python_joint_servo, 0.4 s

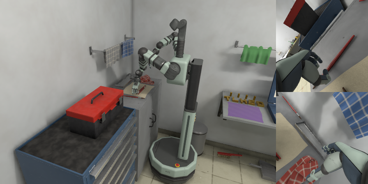R joints 154 50 38 138 56 10 -13, 427 -235 1091, 0 0 -100, 100 0 0, 81, tips 13 -10 103, 18 89 104, 3 90 105, -11 90 102. L joints 117 -11 39 102 70 -27 97, 415 138 937, -1 0 -100, 5 -100 0, 14, tips 14 -21 90, 14 -58 91, 5 -37 62, -8 -34 55. Torso joints 797. Base. Camera -168 1622 1734, 31 -84 -44, -94 -35 2
right.servo_j([2.693, 0.869, 0.657, 2.409, 0.983, 0.168, -0.223])
right.gripper.move(0.081)
right.move_thumb(0.013, -0.010, 0.103)
right.move_index(0.018, 0.089, 0.104)
right.move_middle(0.003, 0.090, 0.105)
right.move_ring(-0.011, 0.090, 0.102)
left.servo_j([2.048, -0.186, 0.687, 1.778, 1.218, -0.465, 1.693])
left.gripper.move(0.014)
left.move_thumb(0.014, -0.021, 0.090)
left.move_index(0.014, -0.058, 0.091)
left.move_middle(0.005, -0.037, 0.062)
left.move_ring(-0.008, -0.034, 0.055)
torso.move(0.797)
base.move(0.000, 0.000, 0.000)

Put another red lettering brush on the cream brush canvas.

right.servo_j([2.694, 0.870, 0.657, 2.410, 0.983, 0.168, -0.222])
left.servo_j([1.983, -0.184, 0.653, 1.722, 1.212, -0.469, 1.727])
left.move_thumb(0.014, -0.020, 0.090)
left.move_index(0.015, -0.058, 0.091)
